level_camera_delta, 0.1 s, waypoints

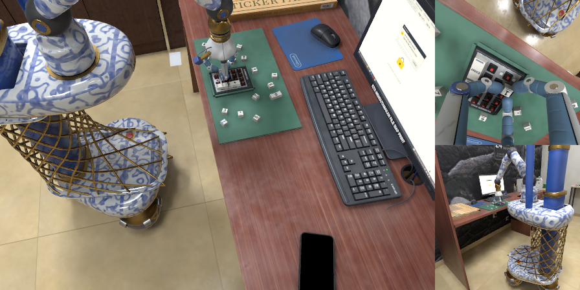R -25 892 821, -1 100 0, -22 0 98, 19, tips 0 -17 132, 16 9 133, -15 9 133. Base. Camera 1672, -4 85 52, 100 4 0

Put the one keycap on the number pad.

R500500500500501500503t500499500i500500500m500500500 B500500500
